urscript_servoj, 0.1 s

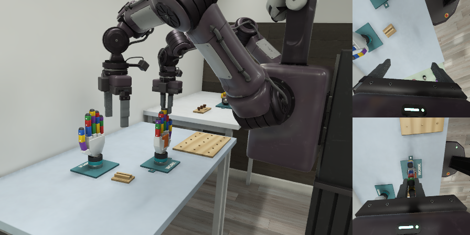R joints 133 8 -122 84 -71 44 63, 512 -37 224, 0 0 -100, -99 -14 0, 17. L joints 160 43 -147 105 -81 43 -163, 443 311 270, 0 -1 -100, -91 41 0, 110. Torso joints 626. Base. Camera -105 860 466, 52 -82 -24, -84 -54 5
servoj([2.3134, 0.1433, -2.1263, 1.4690, -1.2319, 0.7666, 1.1064]) # right
rq_move(216) # right
servoj([2.7952, 0.7524, -2.5623, 1.8336, -1.4079, 0.7494, -2.8504]) # left
rq_move(0) # left
set_torso([0.626])
set_base([0.000, 0.000, 0.0000])

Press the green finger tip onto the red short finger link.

servoj([2.2846, 0.1434, -2.1257, 1.4740, -1.2152, 0.7399, 1.1196]) # right
rq_move(254) # right
servoj([2.7912, 0.7489, -2.5629, 1.8276, -1.4069, 0.7510, -2.8534]) # left
set_base([0.000, 0.000, 0.0006])
